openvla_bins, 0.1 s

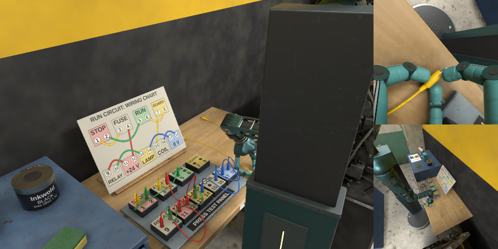R 272 201 1166, 33 94 7, -44 22 -87, 19, tips 0 -18 136, 16 9 136, -15 8 135. Base. Camera 757, -4 -87 -48

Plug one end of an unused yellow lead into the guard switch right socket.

128 128 128 128 128 128 20 128 129 128 127 127 128 129 127 128 128 128 128
